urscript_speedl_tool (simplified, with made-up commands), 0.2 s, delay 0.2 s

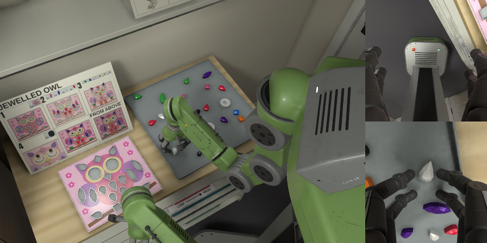R 27 1200 657, 0 100 0, -97 0 -26, 30, tips 18 -24 147, 18 23 146, -18 23 146, -18 -23 146. L -67 1089 286, 0 100 0, 11 0 99, 126, tips 18 74 147, 18 -74 147, -18 -74 147, -18 74 147. Base. Camera 1224, 4 84 54, 100 -5 0

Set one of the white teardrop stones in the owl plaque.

right: speedl(in_tool([0.000, 0.001, 0.003, 0.00, 0.00, 0.00]), a=5)
right: rq_move(194)
right: set_thumb([0.000, 0.000, 0.000])
right: set_index([0.000, 0.000, 0.000])
right: set_middle([0.000, 0.000, 0.000])
right: set_ring([0.000, 0.000, 0.000])
left: speedl(in_tool([0.000, 0.000, 0.000, 0.00, 0.00, 0.00]), a=5)
left: rq_move(0)
left: set_thumb([0.000, 0.000, 0.000])
left: set_index([0.000, 0.000, 0.000])
left: set_middle([0.000, 0.000, 0.000])
left: set_ring([0.000, 0.000, 0.000])
set_base([0.000, 0.000, 0.00])
